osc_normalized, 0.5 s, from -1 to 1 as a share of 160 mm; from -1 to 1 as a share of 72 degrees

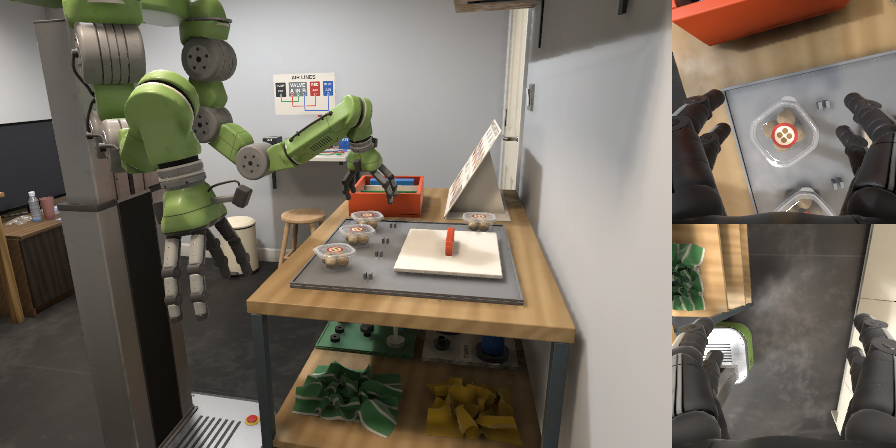R 417 -487 139, 18 0 -98, 3 -100 0, 126, tips 18 -74 147, 18 74 147, -18 74 147, -18 -74 147. L 502 276 103, 9 36 -93, 97 -24 0, 112, tips 19 64 147, 18 -64 147, -18 -64 146, -18 64 147. Base. Camera 747 -1057 412, -24 93 -28, 97 25 -3

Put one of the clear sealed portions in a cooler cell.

[0.000, 0.000, 0.000, 0.000, 0.000, 0.000, -1.00, 0.000, 0.000, 0.000, 0.000, 0.000, 0.000, 0.000, 0.000, 0.000, 0.000, 0.000, 0.000, 0.011, -0.108, -0.020, 0.008, -0.001, -0.062, -0.78, 0.000, 0.000, 0.000, 0.000, 0.000, 0.000, 0.000, 0.000, 0.000, 0.000, 0.000, 0.000, 0.000, 0.000, 0.000]
